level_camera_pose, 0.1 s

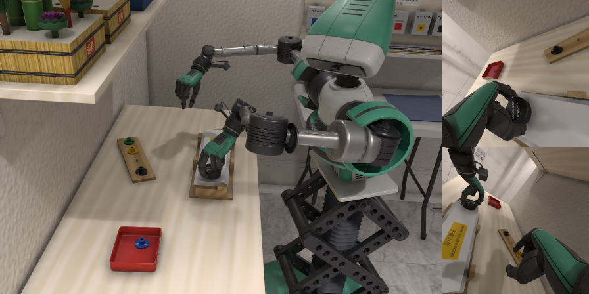R -96 698 1480, -16 95 -27, -48 -31 -82, 17, tips 15 24 124, 15 70 125, 6 43 74, -10 40 66, -21 39 60. L 7 784 1176, -1 100 0, 77 0 64, 50, tips 15 -15 124, 23 -81 125, 6 -80 125, -9 -40 61, -21 -39 56. Base. Camera 864, 2 51 86, 100 -4 0
R476675620484595473452469418017t500500500i500500500m500500500r500500500l500500500 L502696544499600500577500564050t500500500i500500500m500500500r500500500l500500500 B500500500

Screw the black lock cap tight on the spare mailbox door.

R476674620 L501696544500600501597500524035t502470493i499518497m500517496r500500498l500500498
